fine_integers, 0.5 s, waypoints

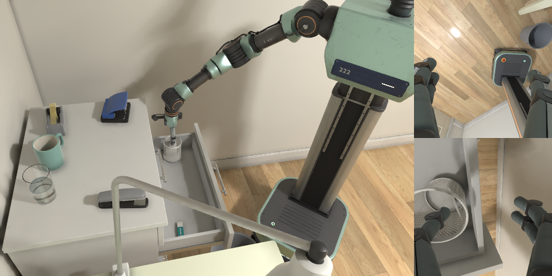R 272 -672 101, -16 -17 -97, -68 -69 24, 92, tips 0 -57 146, 12 52 147, -12 50 147. L 411 361 456, 0 0 -100, 0 -100 0, 126, tips 0 75 145, 12 -74 147, -12 -74 147. Camera 1203 1 1155, -65 -33 -69, -52 85 7
27188,-67151,10105,26956,-11102,-1290,9160,0,-5748,14601,1151,5230,14704,-1151,5013,14662,41092,36105,45628,-31411,9,26,12610,0,7515,14544,1152,-7409,14652,-1152,-7409,14652

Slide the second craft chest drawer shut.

27673,-63138,15507,27281,-8774,-828,5732,0,-4234,14604,1152,3108,14704,-1152,2771,14665,41089,36101,45636,-31415,8,6,12610,0,7516,14543,1152,-7410,14652,-1152,-7410,14652
